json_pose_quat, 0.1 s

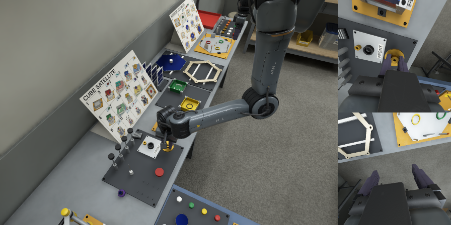R 170 -440 215, 0 0 -100, 0 -100 0, 94. L 257 426 66, 0 0 -100, -100 -8 0, 21. Base. Camera 48 858 862, 28 -59 -76, -90 -43 0
{"right": {"position": [0.170, -0.440, 0.215], "rotation": [0.001, -1.000, 0.000, 0.000], "gripper": 0.094}, "left": {"position": [0.257, 0.426, 0.066], "rotation": [0.002, -0.736, 0.677, 0.001], "gripper": 0.021}, "base": [0.000, 0.000, 0.000]}

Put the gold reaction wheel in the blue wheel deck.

{"left": {"position": [0.275, 0.384, 0.092], "rotation": [0.003, -0.775, 0.632, 0.004], "gripper": 0.000}}
